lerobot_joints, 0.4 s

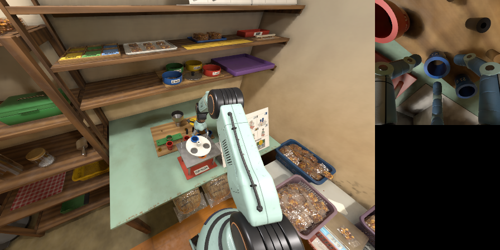R joints 16 55 76 2 45 59, 581 -166 858, 0 0 -100, 24 -97 0, 62, tips 0 -39 146, 34 20 146, -34 19 146. Torso joints 320. Base. Head -24 44. Camera 43 176 1576, 65 -30 -70, -41 -91 0
{"j1.pos": 15.8, "j2.pos": 55.1, "j3.pos": 76.3, "j4.pos": 1.9, "j5.pos": 44.8, "j6.pos": 59.1, "grip.pos": 43, "thumb_x.pos": 0.0, "thumb_y.pos": -38.7, "thumb_z.pos": 146.3, "index_x.pos": 33.9, "index_y.pos": 19.7, "index_z.pos": 146.3, "middle_x.pos": -33.6, "middle_y.pos": 19.1, "middle_z.pos": 146.3, "t1.pos": 320.1, "forward.pos": 0.0, "left.pos": 0.0, "turn_left.pos": 0.0, "pan.pos": -24.3, "tilt.pos": 44.1}

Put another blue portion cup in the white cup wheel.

{"j1.pos": 15.8, "j2.pos": 56.0, "j3.pos": 76.3, "j4.pos": 1.9, "j5.pos": 43.6, "j6.pos": 59.1, "grip.pos": 44, "thumb_x.pos": 0.0, "thumb_y.pos": -38.8, "thumb_z.pos": 146.3, "index_x.pos": 34.1, "index_y.pos": 19.9, "index_z.pos": 146.3, "middle_x.pos": -33.8, "middle_y.pos": 19.2, "middle_z.pos": 146.3, "t1.pos": 320.1, "forward.pos": 0.0, "left.pos": 0.0, "turn_left.pos": 0.0, "pan.pos": -24.2, "tilt.pos": 44.1}
